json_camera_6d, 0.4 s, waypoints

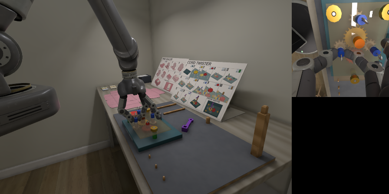R -46 88 644, 9 94 32, 95 -18 26, 9, tips 0 -16 174, 30 96 176, 0 16 177, -30 95 176. Base. Camera 374, -8 -95 -32
{"arm": {"position": [-0.046, 0.088, 0.644], "rotation": [-0.303, -0.283, 0.910, 0.948, -0.183, 0.259], "gripper": 0.009, "thumb": [0.000, -0.016, 0.174], "index": [0.030, 0.096, 0.176], "middle": [0.000, 0.016, 0.177], "ring": [-0.030, 0.095, 0.176]}, "base": [0.000, 0.000, 0.000]}

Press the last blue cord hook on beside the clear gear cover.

{"arm": {"position": [-0.046, 0.100, 0.649], "rotation": [-0.303, -0.283, 0.910, 0.949, -0.179, 0.260], "gripper": 0.000, "thumb": [0.000, 0.018, 0.155], "index": [0.030, 0.096, 0.175], "middle": [0.000, -0.036, 0.141], "ring": [-0.030, 0.096, 0.176]}, "base": [0.000, 0.000, 0.000]}
